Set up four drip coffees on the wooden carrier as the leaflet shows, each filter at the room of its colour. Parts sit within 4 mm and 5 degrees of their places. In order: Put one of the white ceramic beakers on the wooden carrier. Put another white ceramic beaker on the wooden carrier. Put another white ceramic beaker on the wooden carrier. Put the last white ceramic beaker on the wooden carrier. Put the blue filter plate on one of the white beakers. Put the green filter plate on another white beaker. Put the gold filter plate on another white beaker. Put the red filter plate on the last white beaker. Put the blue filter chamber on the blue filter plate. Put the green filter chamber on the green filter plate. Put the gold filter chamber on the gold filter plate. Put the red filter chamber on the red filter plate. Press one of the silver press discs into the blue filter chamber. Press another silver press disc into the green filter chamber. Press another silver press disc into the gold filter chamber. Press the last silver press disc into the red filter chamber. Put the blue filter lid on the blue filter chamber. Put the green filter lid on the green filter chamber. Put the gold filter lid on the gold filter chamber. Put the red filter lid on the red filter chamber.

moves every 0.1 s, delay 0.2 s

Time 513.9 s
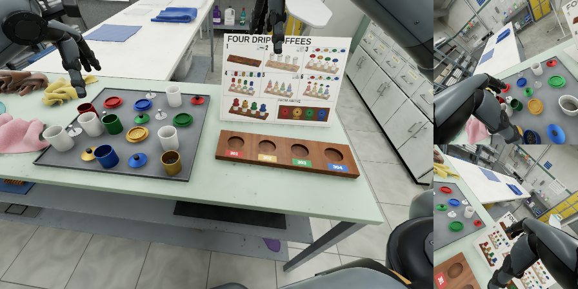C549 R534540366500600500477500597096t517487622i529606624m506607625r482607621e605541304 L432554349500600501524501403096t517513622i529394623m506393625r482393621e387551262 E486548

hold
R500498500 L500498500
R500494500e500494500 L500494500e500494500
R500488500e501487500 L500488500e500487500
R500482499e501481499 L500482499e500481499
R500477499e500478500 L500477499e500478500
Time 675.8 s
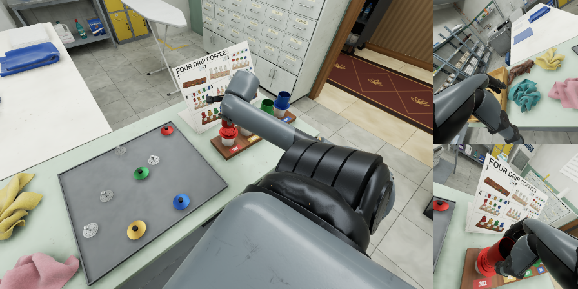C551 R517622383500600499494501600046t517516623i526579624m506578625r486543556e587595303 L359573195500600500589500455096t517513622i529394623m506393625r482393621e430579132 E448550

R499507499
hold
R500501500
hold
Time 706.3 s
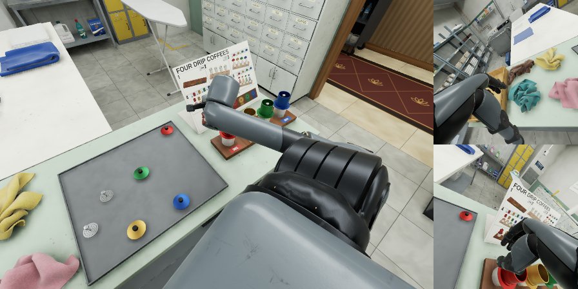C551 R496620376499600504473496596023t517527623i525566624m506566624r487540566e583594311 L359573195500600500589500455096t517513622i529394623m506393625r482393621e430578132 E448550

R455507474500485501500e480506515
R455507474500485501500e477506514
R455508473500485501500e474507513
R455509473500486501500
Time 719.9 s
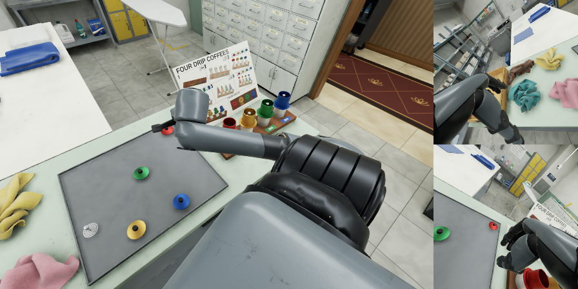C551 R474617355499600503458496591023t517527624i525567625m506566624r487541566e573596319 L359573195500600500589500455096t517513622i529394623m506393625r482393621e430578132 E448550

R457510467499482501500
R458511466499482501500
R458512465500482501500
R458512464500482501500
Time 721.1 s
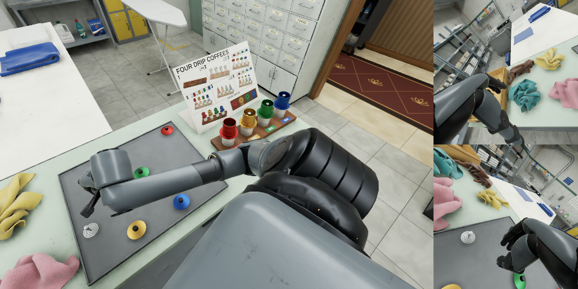C551 R421634308497600502407497537023t517527624i525567625m506566624r487541566e532606325 L359573195500600500589500455096t517513622i529394623m506393625r482393621e430579131 E448550

R469518470500493500500
R477517478499495501500
R488515488
R496511497
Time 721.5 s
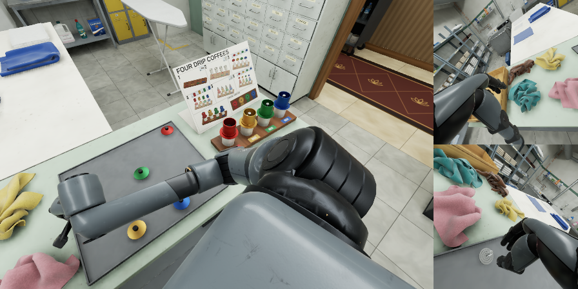C551 R407642294498600501403497524023t517527624i525567625m506566624r487541566e517608319 L359573195500600500589500455096t517513622i529394623m506393625r482393621e431579132 E448550

R500506500
R500502501
hold
hold
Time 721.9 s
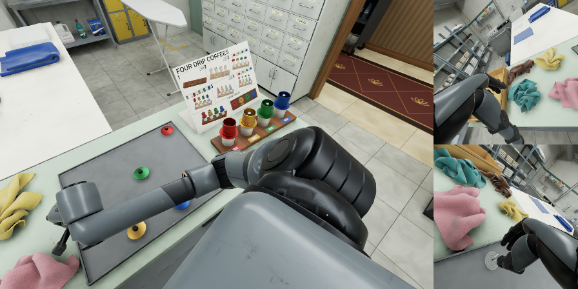C551 R404646292497600501403497523023t517527624i525567625m506566624r487541566e514609317 L359573195500600500589500455096t517513622i529394623m506393625r482393621e430579131 E448550

R500500500
hold
R501501500
R501506500
R501512500
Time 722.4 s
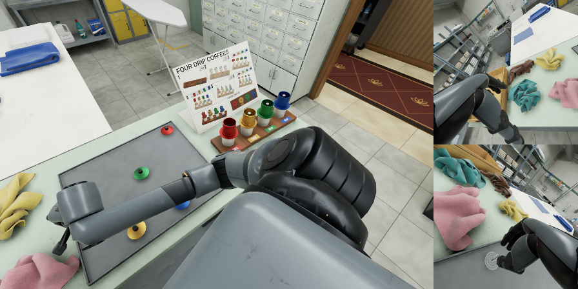C551 R404646293497600500403497523023t517527624i525567625m506566624r487541566e514609317 L359573195500600500589500455096t517513622i529394623m506393625r482393621e430579132 E448550

R501514500
R500513500t500504499i500496499m500498500
R500511500i500497499m500499500
R500508500t501508498i500495499m500498499r500500499
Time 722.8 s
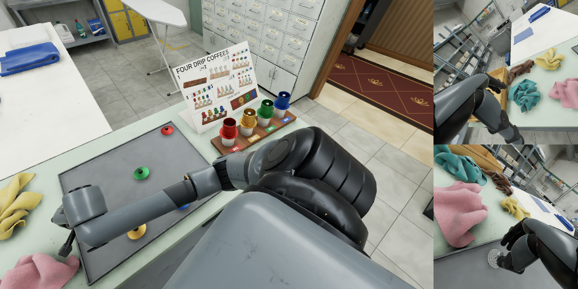C551 R405651293497600500403497523023t517527624i525567625m506566624r487541566e515610316 L359573195500600500589500455096t517513622i529394623m506393625r482393621e430579132 E448550

R500505500t500499500i500501500m500500501r500500501
R500504500t500502500i500499500m500499500r500499500
Rt500505499i500497499m500497499r500500497
Rt501509498i500495499m500495498r500500497
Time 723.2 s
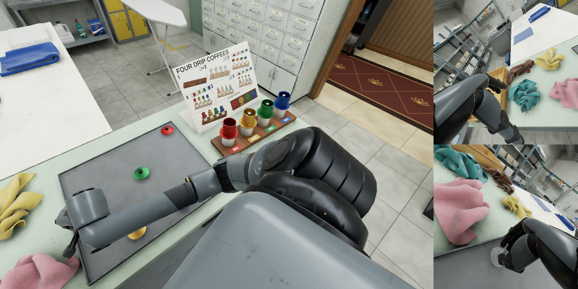C551 R405654293497600500403497523016t517532623i525563624m506565625r487541566e516610315 L359573195500600500589500455096t517513622i529394623m506393625r482393621e430579132 E448550

Rt500498501i500500501m500499501r500500501
Rt499499502i500499501m500497501
Rt499494502i500498501m500502501
Ri500495500m500502500
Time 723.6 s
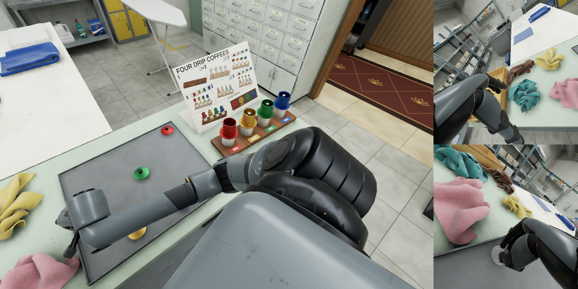C551 R405655292497600500403497523010t517535622i525561624m506562624r487540565e516610315 L359573195500600500589500455096t517513622i529394623m506393625r482393621e430579132 E448550

Rt500497500i499495500
Ri499494500
Ri499494500
Rt501506499i500498499m500498499
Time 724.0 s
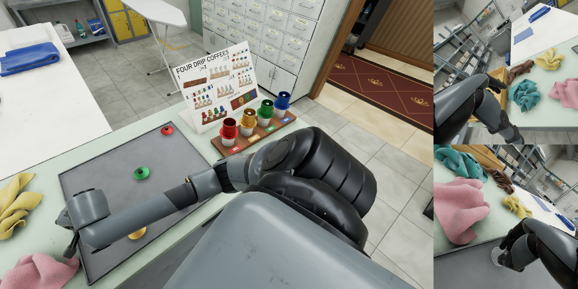C551 R405655292497600500403497523013t517531624i524556625m506563625r487540567e516610315 L359573195500600500589500455096t517513622i529394623m506393625r482393621e430579132 E448550

Rt500503500i500497499m500498500
Rt500505500m500495500
Rt500504500
Rt500505500m500495500
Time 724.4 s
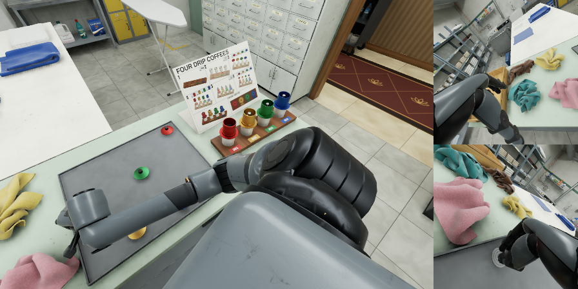C551 R405655293497600500403497523006t517534623i524552624m506562624r487540567e516610315 L359573195500600500589500455096t517513622i529394623m506393625r482393621e430579132 E448550

Rt500502499m500499499
Rt501506498i500498499m500497498r500500499
Rt501510496i500496498m500495497r500500497
Rt501511496i500495498
Rm500494498r500500497
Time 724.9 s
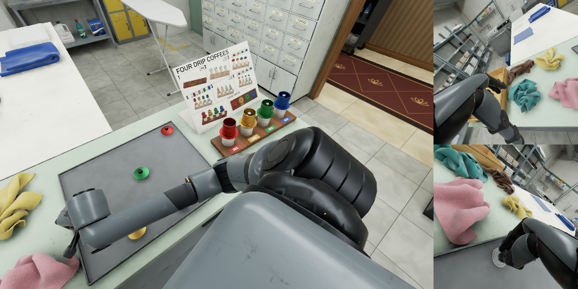C551 R405655293497600500403497523003t517536623i524551624m506560625r487540567e516610315 L359573195500600500589500455096t517513622i529394623m506393625r482393621e430579132 E448550

Rt500508497r500500497
Rr500500497
Rr500500497
hold
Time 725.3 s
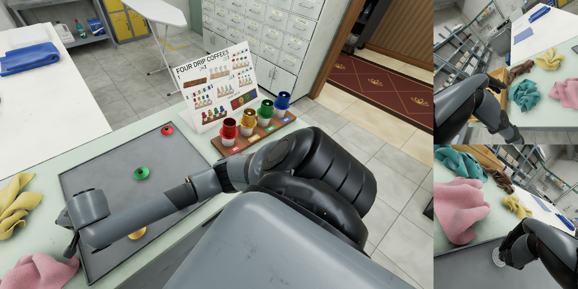C551 R405655293497600500403497523000t517538623i524549623m506560625r487540563e516610315 L359573195500600500589500455096t517513622i529394623m506393625r482393621e430579132 E448550

R501499500m500494497r500501497
R501496500
R501492501e499496506
R505487506r500501498
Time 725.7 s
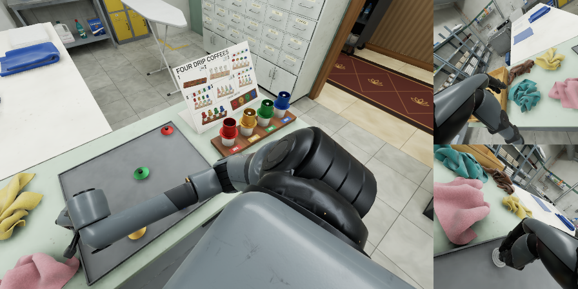C551 R405654292497600500403497523000t517538623i524548623m506560624r487541559e516610315 L359573195500600500589500455096t517513622i529394623m506393625r482393621e430579132 E448550

R510483511500501500500
R518481518500504500500
R525479525500506500500
R530477531500507500500
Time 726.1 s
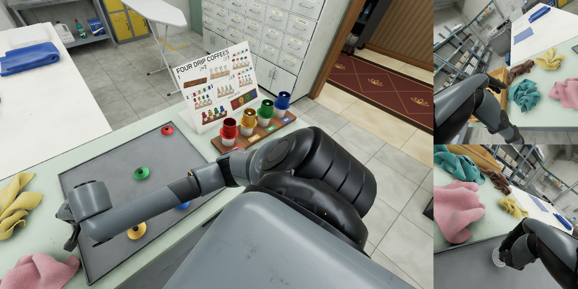C551 R408648296496600500403496525000t517538623i524548623m506560624r487542557e518609318 L359573195500600500589500455096t517513622i529394623m506393625r482393621e430579132 E448550

R533477534500508500500
R534477535500509499500
R535478536500511499500e532489513
R536479536500512499500
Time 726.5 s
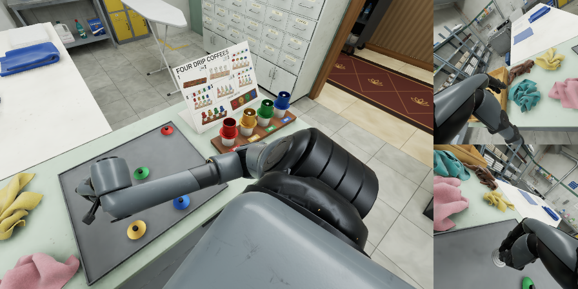C551 R421638309496600501407496535000t517538623i524548623m506560624r487542556e530607323 L359573195500600500589500455096t517513622i529394623m506393625r482393621e430579132 E448550

R537480535500512499500
R538480535500513499500
R538481535501514499500
R539483535501514500500
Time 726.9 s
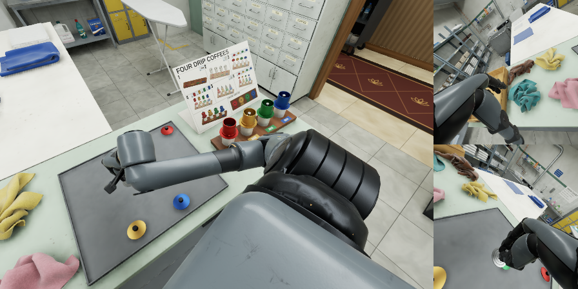C551 R437629325497600501414497551000t517538623i524548623m506560624r487542556e545602328 L359573195500600500589500455096t517513622i529394623m506393625r482393621e430579132 E448550

R540484535500514500500e534485499
R541485534500515499500e533484498
R541486533500516499500
R542487533500515499500
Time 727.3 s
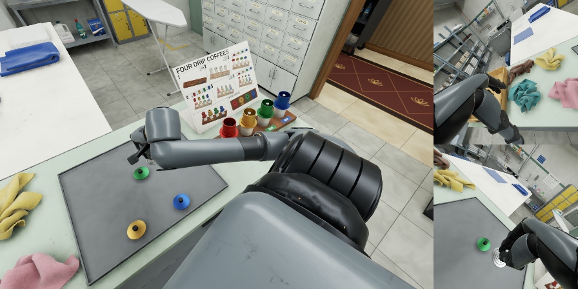C551 R454621340497600502427496568000t517538623i524548623m506560624r487542556e560597328 L359573195500600500589500455096t517513622i529394623m506393625r482393621e430578132 E448550

R543488533500515499500
R544489532500515500500
R544491531500515500500
R545492531501514499500
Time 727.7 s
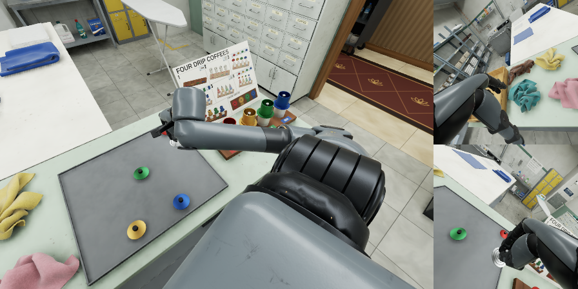C551 R472615354498600502444497583000t517538623i524548623m506560624r487542556e573591323 L359573195500600500589500455096t517513622i529394623m506393625r482393621e430579132 E448550

R546494531501513499500e521495481
R546495530500513499500e519496481
R546496529500512499500e516498480
R547497529500511499500e514500480
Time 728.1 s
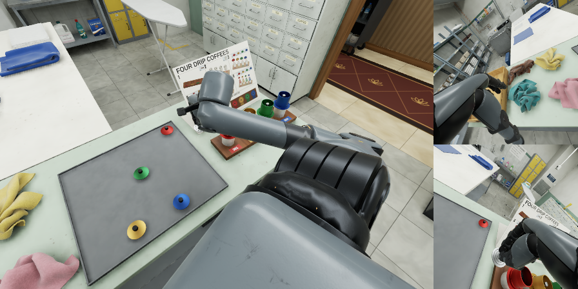C551 R492612367498600503462496592000t517538623i524548623m506560624r487542556e584590315 L359573195500600500589500455096t517513622i529394623m506393625r482393621e430579132 E448550

R546500528500510500500e512500482
R539503524500507500500
R528507518501505499500
R515512509
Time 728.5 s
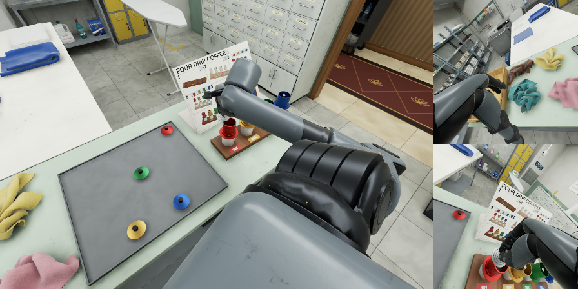C551 R511611380498600503476497597000t517538623i524548623m506560624r487542556e590589306 L359573195500600500589500455096t517513622i529394623m506393625r482393621e430578132 E448550

R505514503
R500511500
R499507500
R500504500
